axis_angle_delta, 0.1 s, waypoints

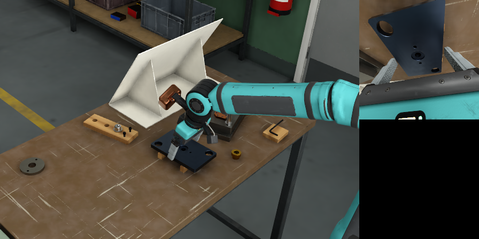R 586 -19 866, 28 -8 -96, 11 99 -5, 110. Camera -39 1036 1831, 43 -70 -58, -83 -56 6

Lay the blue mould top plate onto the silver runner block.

position: -0.1 -0.3 -0.2
